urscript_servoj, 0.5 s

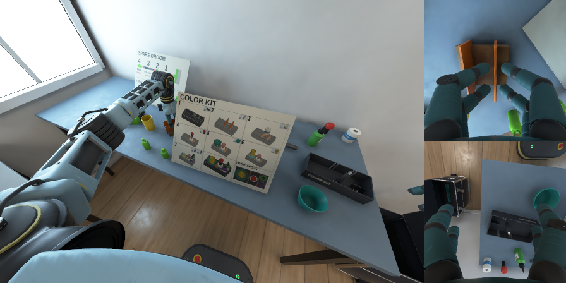R joints 18 107 -6 110 -70 96 108, 370 -433 1035, 0 0 -100, 0 100 0, 112, tips 19 -66 131, 19 66 131, -19 66 131, -19 -66 131. L joints 71 41 -60 53 -112 95 -129, 593 380 863, 0 0 -100, -73 -68 0, 14, tips 19 16 130, 19 -15 130, -19 -15 130, -19 14 130. Torso joints 641. Base. Head 18 48. Camera 128 24 1339, 63 21 -75, 31 -95 0
servoj([0.3184, 1.8708, -0.0979, 1.9211, -1.2211, 1.6834, 1.8786]) # right
rq_move(0) # right
set_thumb([0.019, -0.066, 0.131]) # right
set_index([0.019, 0.066, 0.131]) # right
set_middle([-0.019, 0.066, 0.131]) # right
set_ring([-0.019, -0.066, 0.131]) # right
servoj([1.2386, 0.7086, -1.0472, 0.9303, -1.9565, 1.6524, -2.2511]) # left
rq_move(222) # left
set_thumb([0.019, 0.016, 0.130]) # left
set_index([0.019, -0.015, 0.130]) # left
set_middle([-0.019, -0.015, 0.130]) # left
set_ring([-0.019, 0.014, 0.130]) # left
set_torso([0.641])
set_base([0.000, 0.000, 0.0000])
set_head([0.3122, 0.8386])

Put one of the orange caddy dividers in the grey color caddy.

servoj([1.2202, 0.7051, -1.0515, 0.9197, -1.9576, 1.6256, -2.2567]) # left
rq_move(239) # left
set_thumb([0.019, 0.012, 0.131]) # left
set_index([0.019, -0.011, 0.131]) # left
set_middle([-0.019, -0.014, 0.131]) # left
set_ring([-0.019, 0.012, 0.131]) # left
set_base([0.000, 0.000, 0.0001])
